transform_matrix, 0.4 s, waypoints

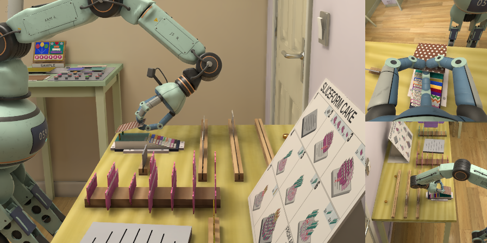R 406 -208 72, -78 -26 -58, 14 82 -56, 3, tips 0 -10 133, 9 3 133, -7 4 143. Base. Camera 602 -1570 463, -5 96 -27, 100 5 -2
matrix: -0.614 0.141 -0.777 0.406 0.513 0.820 -0.256 -0.208 0.601 -0.555 -0.575 0.072; gripper: 0.003; thumb: 0.000 -0.010 0.133; index: 0.009 0.003 0.133; middle: -0.007 0.004 0.143
base: 0.000 0.000 0.000

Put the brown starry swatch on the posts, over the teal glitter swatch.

matrix: -0.613 0.142 -0.777 0.403 0.513 0.820 -0.254 -0.207 0.601 -0.555 -0.575 0.071; gripper: 0.000; thumb: 0.000 -0.009 0.133; index: 0.008 0.004 0.133; middle: -0.001 0.000 0.139
